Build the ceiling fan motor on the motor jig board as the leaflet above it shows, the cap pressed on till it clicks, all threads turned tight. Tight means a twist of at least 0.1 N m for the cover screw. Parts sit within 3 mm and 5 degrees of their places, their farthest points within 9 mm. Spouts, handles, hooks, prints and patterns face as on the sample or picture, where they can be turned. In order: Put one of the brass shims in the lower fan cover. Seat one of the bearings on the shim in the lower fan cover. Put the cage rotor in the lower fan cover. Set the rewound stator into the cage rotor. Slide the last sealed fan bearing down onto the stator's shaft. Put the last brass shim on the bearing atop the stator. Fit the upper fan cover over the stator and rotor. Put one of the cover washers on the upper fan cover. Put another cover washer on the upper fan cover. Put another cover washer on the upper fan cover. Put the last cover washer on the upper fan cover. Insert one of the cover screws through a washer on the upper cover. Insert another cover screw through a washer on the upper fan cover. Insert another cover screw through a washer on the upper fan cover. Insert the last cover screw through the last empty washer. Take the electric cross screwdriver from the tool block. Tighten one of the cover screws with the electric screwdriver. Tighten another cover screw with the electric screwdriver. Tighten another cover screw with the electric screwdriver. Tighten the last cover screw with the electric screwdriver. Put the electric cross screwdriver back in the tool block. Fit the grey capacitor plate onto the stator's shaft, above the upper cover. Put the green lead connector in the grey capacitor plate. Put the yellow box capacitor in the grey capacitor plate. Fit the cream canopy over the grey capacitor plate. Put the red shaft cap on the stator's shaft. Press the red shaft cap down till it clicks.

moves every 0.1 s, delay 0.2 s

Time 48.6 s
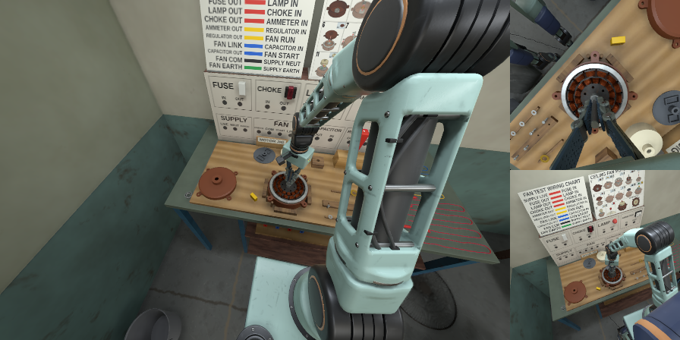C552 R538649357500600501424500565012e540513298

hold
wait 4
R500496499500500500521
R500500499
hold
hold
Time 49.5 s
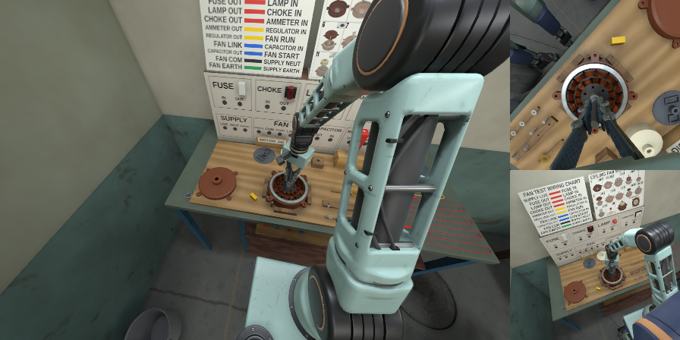C552 R538649357500600501424499565019e540513298

R500501500
hold
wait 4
R501501500
hold
hold
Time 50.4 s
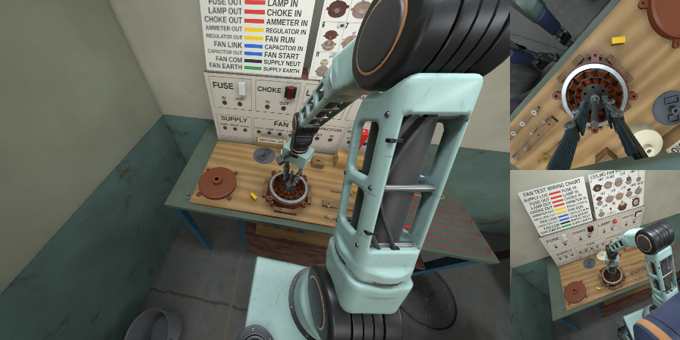C552 R538649357500600500424500565033e540513298

hold
R499493500
R500486500
R500480500
R500476500
R500474500
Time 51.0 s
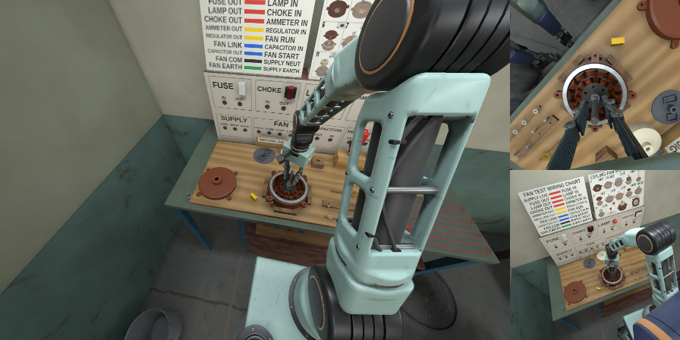C552 R538646357500600500424500565033e540512296

R500474499
R499474500499501499500
R496475500499502499500
R481482500500505500500
R464489500500508500513
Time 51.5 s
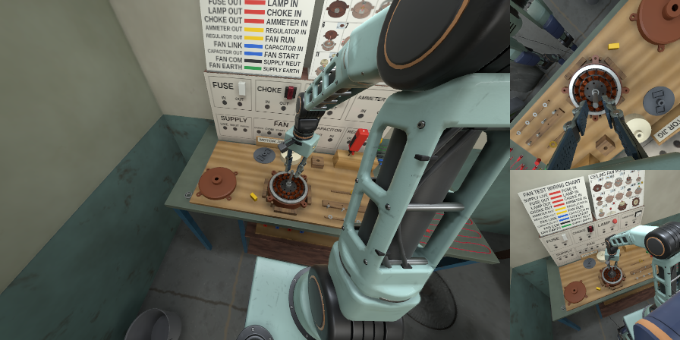C552 R538632357500600500424500565033e539507287

R452498500500510500500
R449505500500511500500
R447510499500512500500
R448512500500511500500
R448513500500511501500
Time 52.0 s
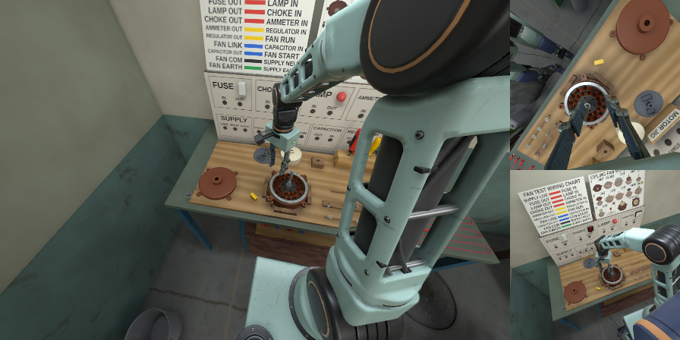C552 R519628356501600500435501576046e533507286

R449513500501511501500
R449514500501512501500
R450515499500512501500
R451516499500511501500
R450517500501511500500
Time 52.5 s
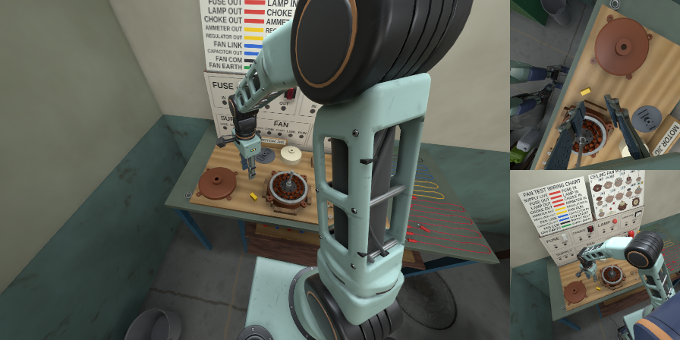C552 R491635356501600500453500588046e521512293

R450517500501511500500
R450518499500511501500
R451519499500511501500
R452519500501511501500
R451520500501511501500
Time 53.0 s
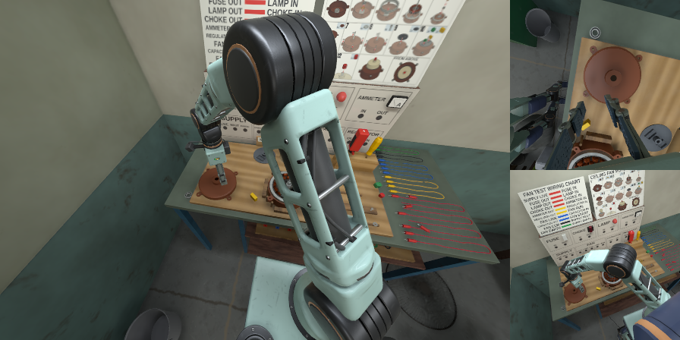C552 R463644356501600499473501596046e505522299

R451521500501512501500
R453522500501512501500
R453524499501511501500
R457525499501510500500
R463525500501509501500
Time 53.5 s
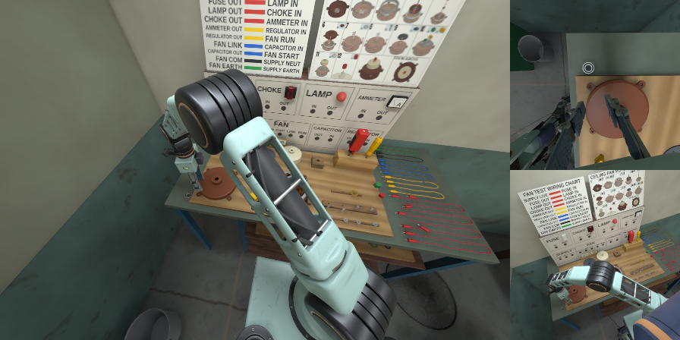C552 R437656356501600499494501600046e487537303

R476520500501507501500
R489514501501504501500
R496508501
R498504500500501501500
hold
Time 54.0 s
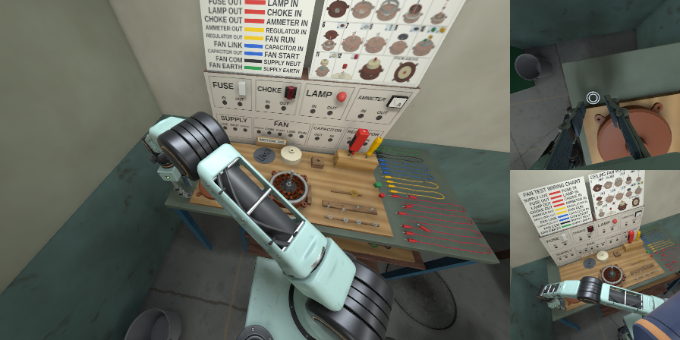C552 R421667355501600500509500600046e476553303

hold
hold
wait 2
R501505499
R501511498
R501514497
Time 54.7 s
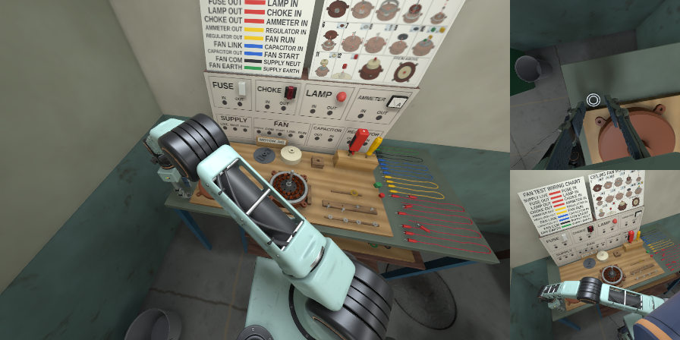C552 R420668355500600500510500599046e475553304

R500513498
R500511499
R500509500
R500506500
hold
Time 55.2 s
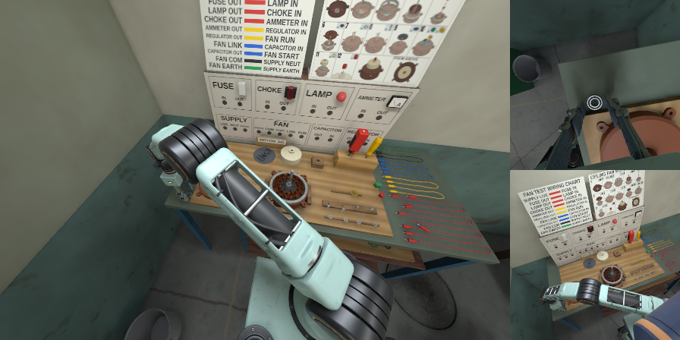C552 R420675354500600500510500599046e474556304

hold
R500500500500500500485
hold
hold
hold
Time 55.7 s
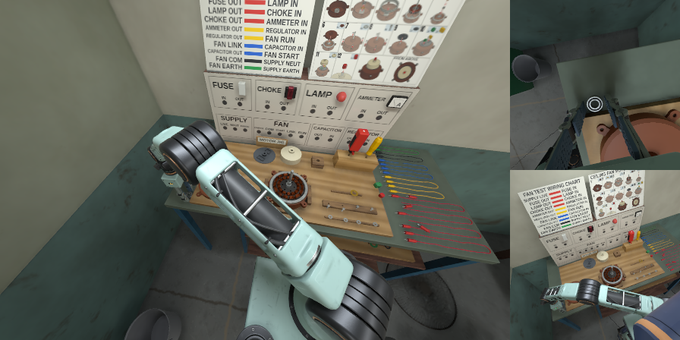C552 R420676354500600500510500599036e474557304

hold
hold
R500492500500500500495
R500483500
R502476500500499500500
R506474500500498500500
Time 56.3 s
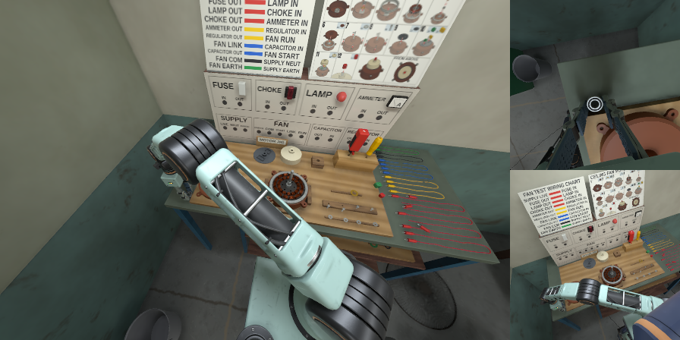C552 R420674354500600500510500599034e474556304

R519472502500495500500
R533472502500493499500e525467501
R542473502499492500500e530465501
R546476502499491500500e530467499
R548478502499491499500e531470498
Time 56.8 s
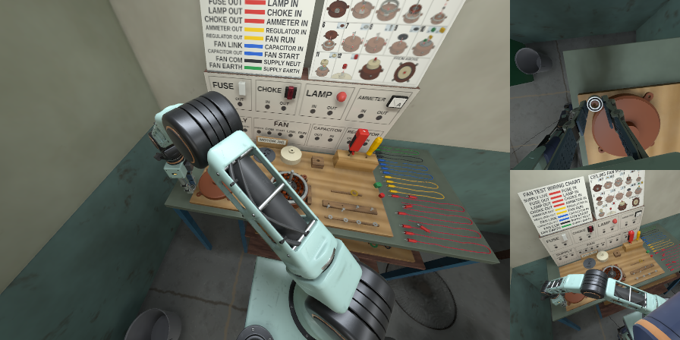C552 R433658355499600501500499600034e485539302

R549479502499491499500
R549480503499491499500
R550481503500491499500
R550481502500491499500
R550482502499491499500
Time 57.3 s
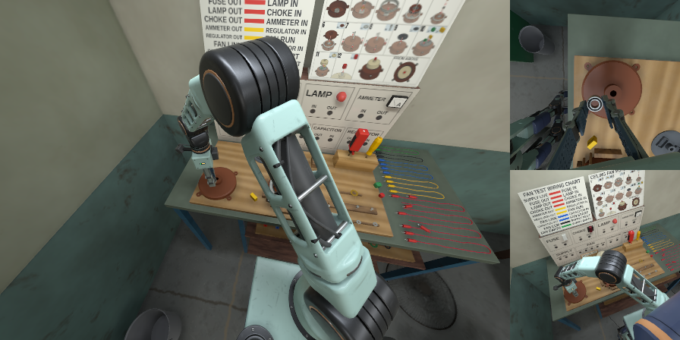C552 R457648356500600500484500599034e499526301

R550483503499491499500
R550484503499490499500
R551483502500490499500
R550484502500491500500
R550485503499492500500
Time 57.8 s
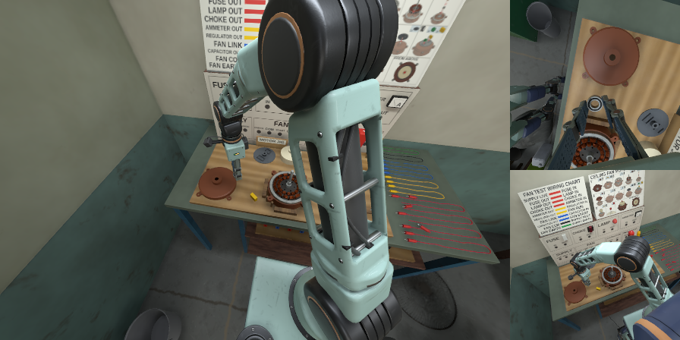C552 R484638358500600500467500594034e516515296

R550486503499491499500
R551486503500491499500
R551487502500491499500
R552488502499491499500
R551489503499491500500
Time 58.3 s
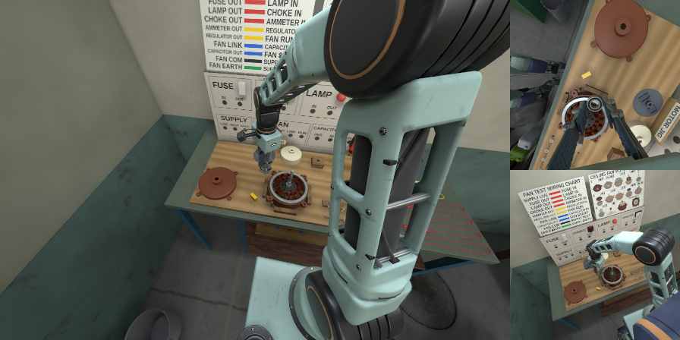C552 R515629359500600500450500587034e531508289

R548493503500492500500
R543496503500492499500
R530500502500494499500
R517504501500497500500
R508504500
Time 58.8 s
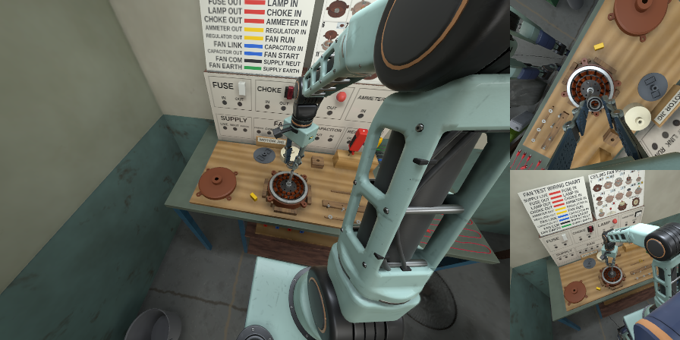C552 R538626360500600500438500579034e538507287

R503502500500499499500
hold
R500500500
hold
hold
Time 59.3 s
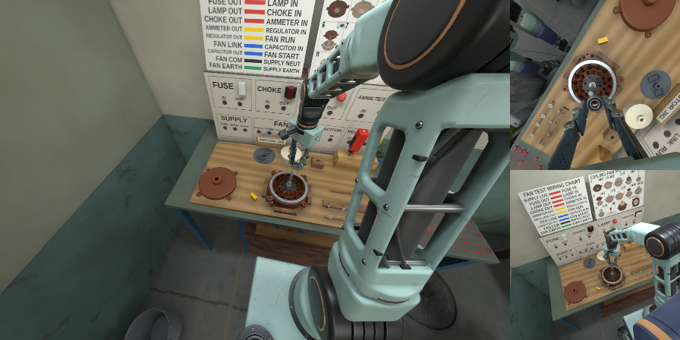C552 R541627361501600500436500577034e539508288

hold
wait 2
R495503495
R492507490
R492516490
R495525494
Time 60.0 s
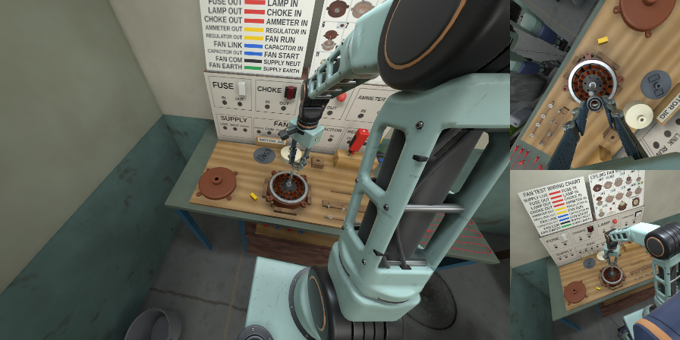C552 R540628360500600500436500577034e539507287

R498533498
R499535499
R500528500
R500519500
R500512500
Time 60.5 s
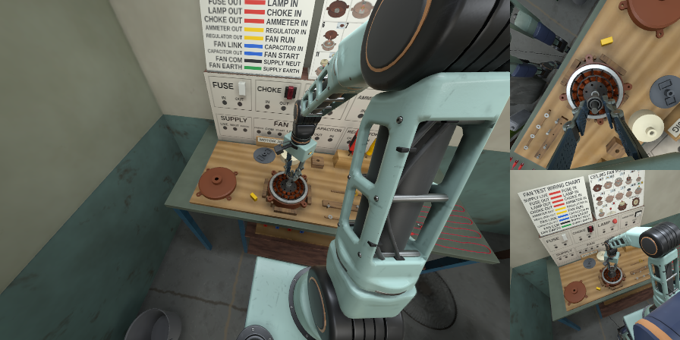C552 R538641357501600500436501577033e538510293

R500509500
R500508500
R500507500
hold
hold
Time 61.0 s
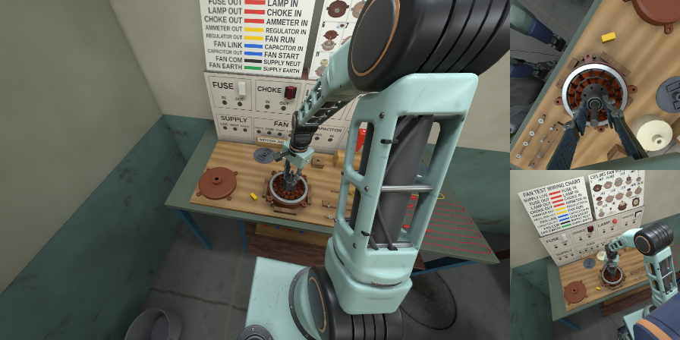C552 R538649357501600500436500577033e538513298

hold
R500500500500500501510
R500500500500500501509
R500500500500500500500
hold
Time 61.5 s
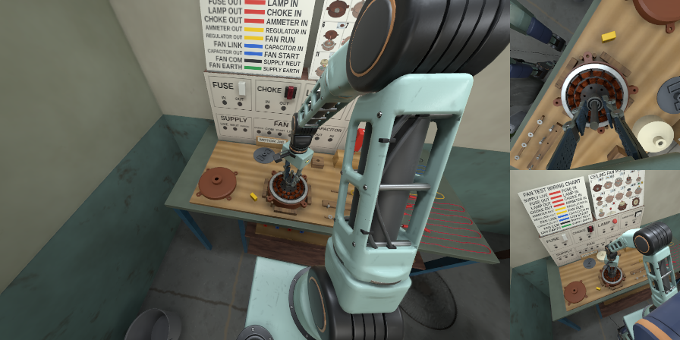C552 R538650357500600500436500577041e539513299

hold
hold
R500497500
R500494500
R500493501
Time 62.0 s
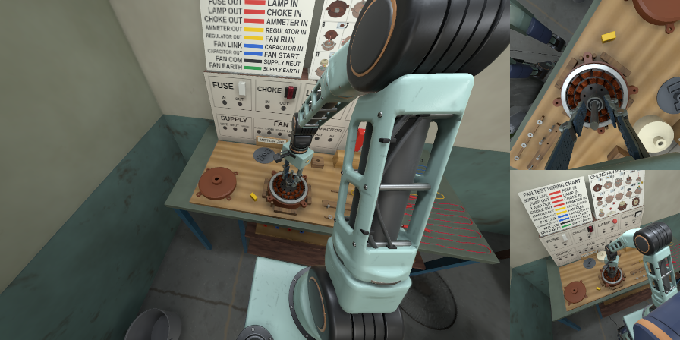C552 R538649357500600500436500577043e538513299

R500494501
R500496500
hold
hold
R500500500500500500478
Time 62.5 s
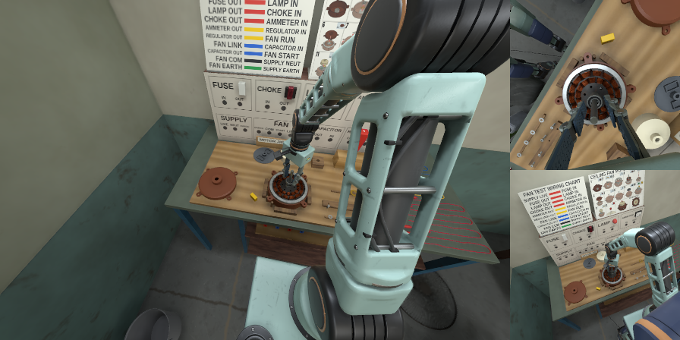C552 R538646357500600500436500577043e538512297

hold
hold
hold
R500501500
R500504500
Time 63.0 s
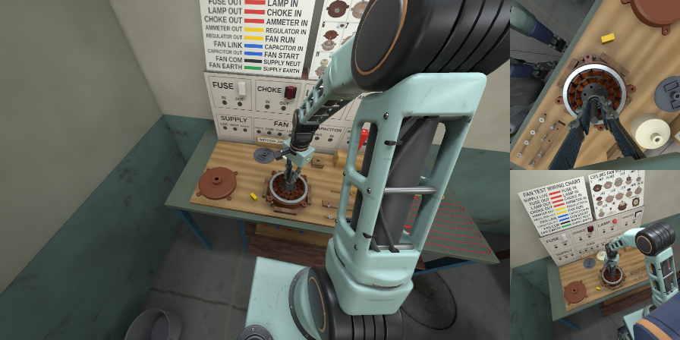C552 R538646357500600500436500577021e538512296

R500506500
R500507499
R500508499
R500511499
R500514499
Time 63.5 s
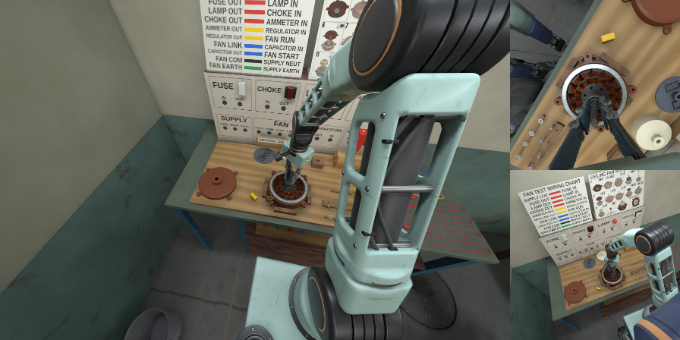C552 R538648357500600500436500577021e538513298

R500517499
R500520498
R500522498
R500523498
R500523498
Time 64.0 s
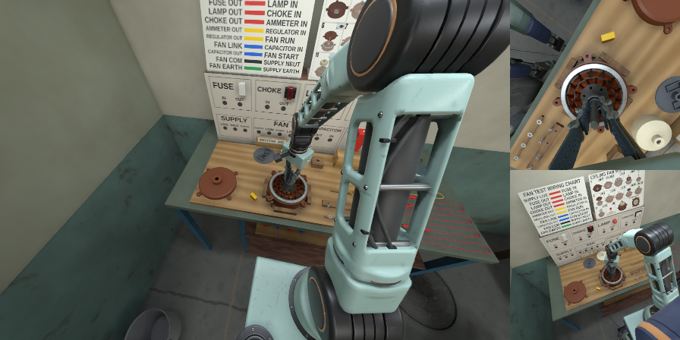C552 R538650358500600501436499577021e538514300

R500522497
R500520497
hold
hold
R500513498
R500506499
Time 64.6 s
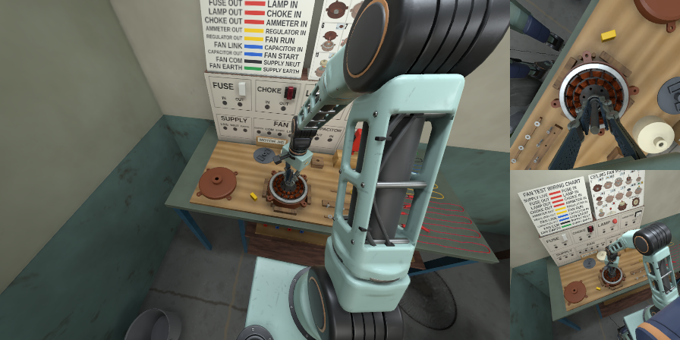C551 R538651358500600501436499577021e538514301

R500497499
R500488499
R500478500
R500474500
R500473501
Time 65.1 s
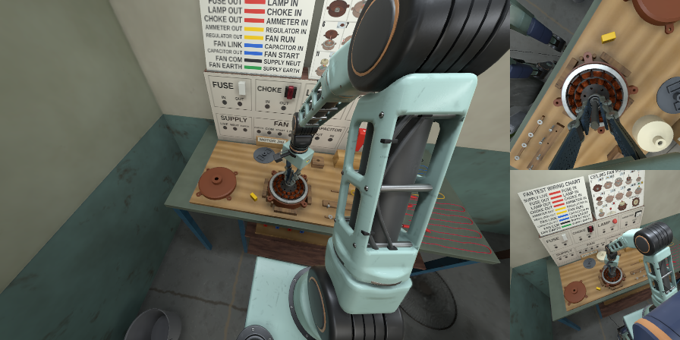C552 R538648356500600500436500577021e538513298

R500474500
R500474500
R502474500
R510475500500502500500
R520479499500505500526
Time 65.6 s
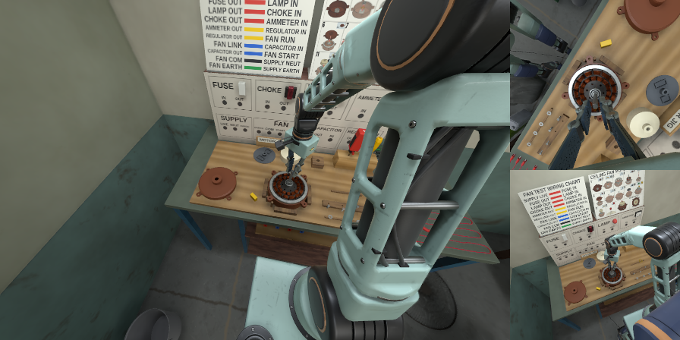C552 R538633357500600500436500577021e538508289

R535491499500507500500
R547505499499509500500
R552515499499509500500
R552518499500509500500
R550520498500509500500
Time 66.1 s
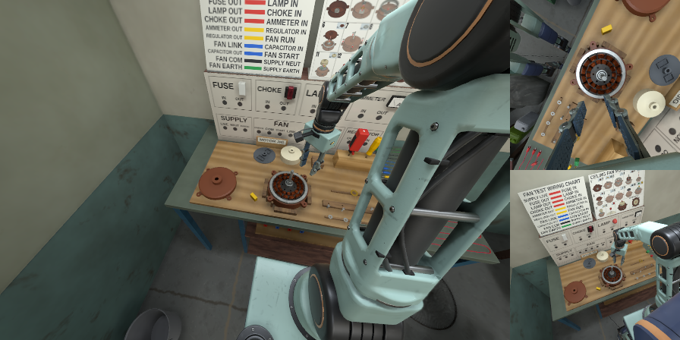C552 R558629356500600500447500585047e543507286

R549522498500509499500
R549524499501509499500
R547524499501508500500
R547526498500509500500
R546527499500509499500
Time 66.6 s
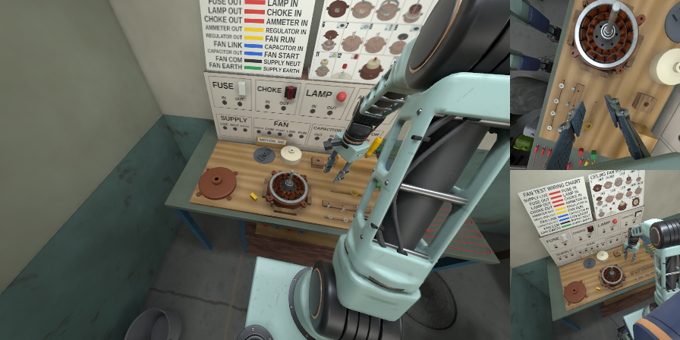C552 R583640355500600500461500592047e551512294

R546528499500509499500e528520517
R544528499501508499500
R541528499501508499500
R536527499500508500500
R525522499500506500500
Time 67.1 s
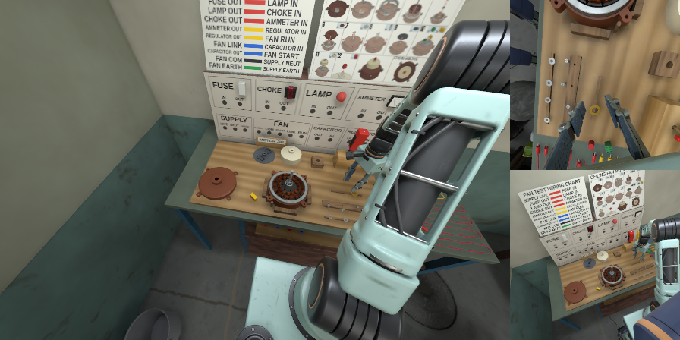C552 R609657355500600500477500597047e569525306

R513515499501503499500
R505507500
R502503500
hold
R500500500500501500500
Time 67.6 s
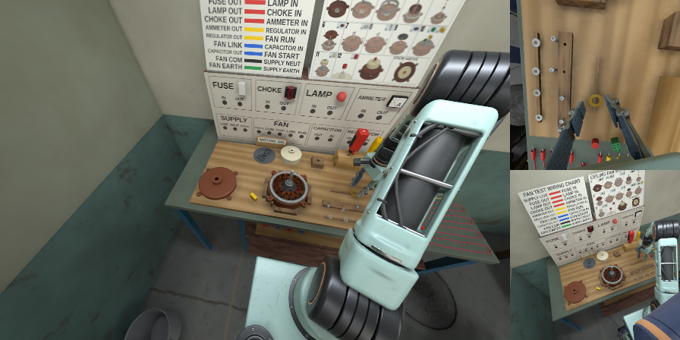C552 R617664354500600500483500599047e575531309

hold
R500500500500500500500
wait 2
R501504501
R502508501
R502512501
